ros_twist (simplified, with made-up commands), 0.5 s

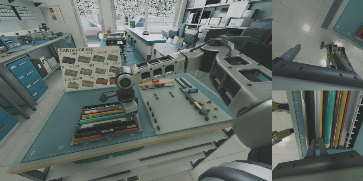R 391 -122 62, 0 0 -100, 100 -1 0, 13. L 333 391 220, 0 0 -100, 0 -100 0, 110. Base. Head -25 37. Camera 119 -37 430, 72 -34 -60, -42 -91 0

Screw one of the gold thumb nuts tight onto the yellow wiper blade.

right_twist: {linear: {x: -0.001, y: 0.001, z: 0.000}, angular: {x: -0.01, y: -0.01, z: -1.96}}
right_gripper: {position: 0.009}
left_twist: {linear: {x: 0.000, y: 0.000, z: 0.000}, angular: {x: 0.00, y: 0.00, z: 0.00}}
left_gripper: {position: 0.110}
cmd_vel: {linear: {x: 0.000, y: 0.000}, angular: {z: 0.000}}
head: {pan: 0.00, tilt: 0.00}
